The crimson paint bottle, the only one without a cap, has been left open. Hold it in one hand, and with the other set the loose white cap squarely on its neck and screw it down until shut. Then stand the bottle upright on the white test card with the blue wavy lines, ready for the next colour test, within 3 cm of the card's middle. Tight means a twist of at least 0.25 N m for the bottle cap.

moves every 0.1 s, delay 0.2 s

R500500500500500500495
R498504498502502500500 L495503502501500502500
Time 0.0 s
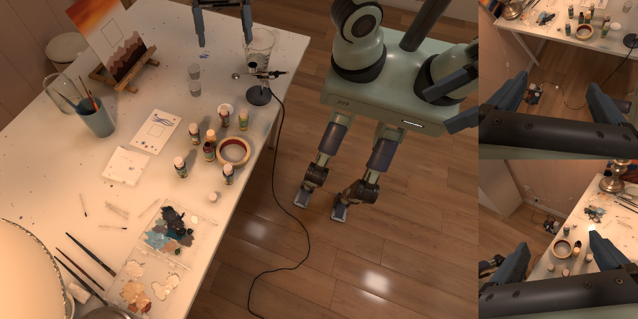C559 R495603385514559420403491476094e554535430 L593602337427567489512529595094e694540385

R496511494505504499493 L487508505502500505494
R494516490508506499493 L479513508503500507500
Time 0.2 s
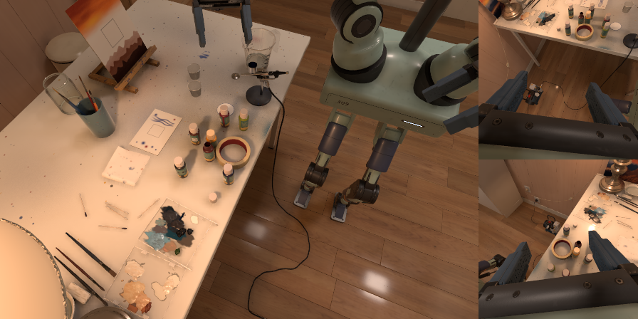C559 R495603385514559420403491476089e554535430 L593602337427567489512529595094e694540384

R492519487510507499493 L476515509504501508500
R492520487510507499500 L475515510504501508500
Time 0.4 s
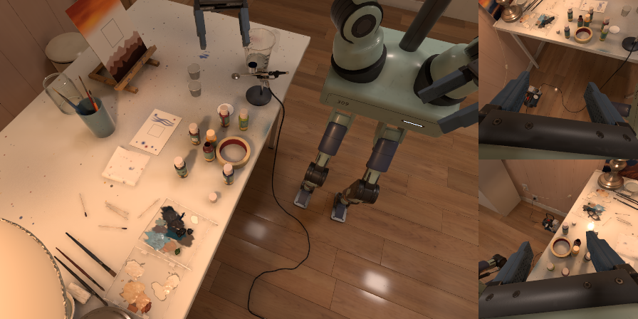C559 R494606384511562423402492480082e554535430 L589604338424564490511528595088e693540381

R492520488510507499500 L476515510504501508500e487502473
R493519489510507499493 L478514509504500508496e487502474
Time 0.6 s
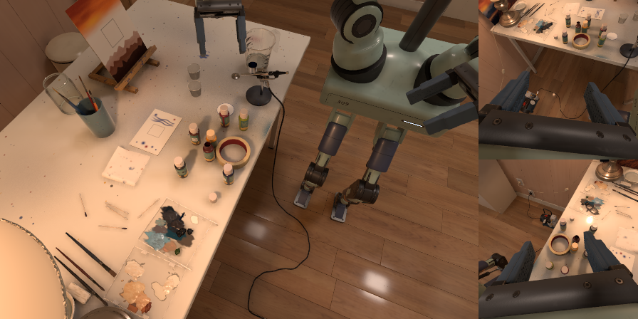C559 R492609381508567426402494483078e554535429 L584607340421560492510526596088e691541376

R493516490509506499500 L481512507503500507500e489504475
R494514491508505499495 L484511507503500506500e489503478
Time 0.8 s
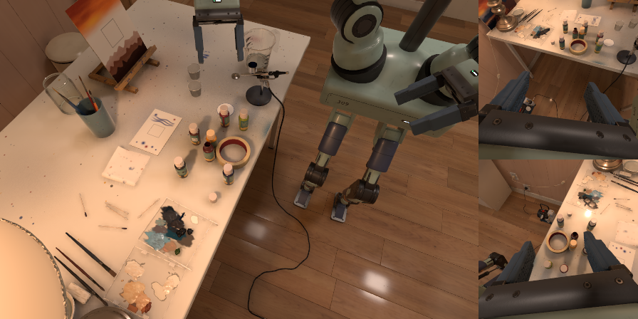C559 R491613379506571430401496487071e553535429 L580609341418557494509524597084e689541372

R494513492507505499500 L485510506502500505500e485500484
R495513493506505499500 L486510507502500504500e477494494
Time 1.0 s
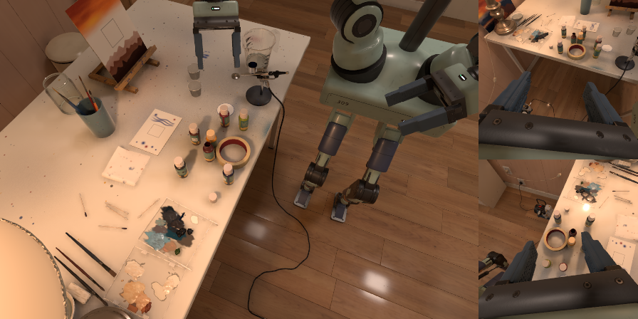C559 R490615377504575434401497490066e552536428 L577611342416553495508523597084e687542367

R495513493506505499500 L485509505502500505500e470490501
R495514493507505499500 L485509505502500505500
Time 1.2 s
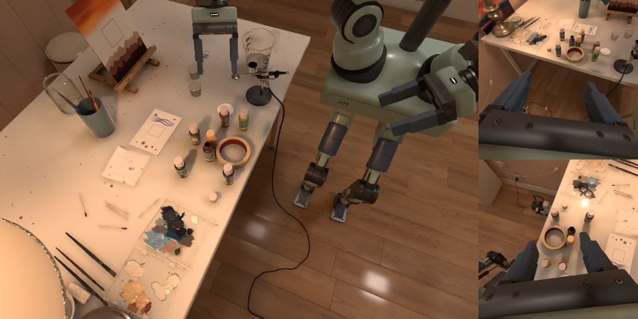C559 R489618376503577437400498493066e551536428 L575613344414551496508521597084e684541365

R493519490510507499493 L479512506503500507496
R490528484515511498500 L468518512505500511500e422488506
